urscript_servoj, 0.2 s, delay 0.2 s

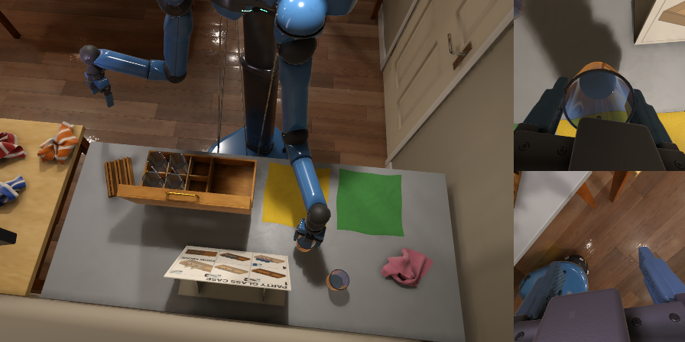R joints 59 6 111 11 -108 -41, 325 -550 1002, 24 -6 -97, -24 -97 0, 93. L joints 39 13 85 6 -88 -32, 467 501 907, 21 3 -98, 12 -99 0, 76. Torso joints 795. Base. Camera 797 452 2255, -35 -18 -92, -46 89 0
servoj([1.0335, 0.1111, 1.9452, 0.1845, -1.8787, -0.7227]) # right
rq_move(2) # right
servoj([0.6867, 0.2344, 1.4869, 0.1097, -1.5401, -0.5595]) # left
rq_move(50) # left
set_torso([0.795])
set_base([0.000, 0.000, 0.0000])

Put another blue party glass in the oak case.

servoj([1.0345, 0.1112, 1.9443, 0.1852, -1.8783, -0.7236]) # right
servoj([0.6674, 0.1370, 1.6403, 0.1162, -1.5991, -0.5936]) # left
rq_move(77) # left
set_base([0.000, 0.000, -0.0006])
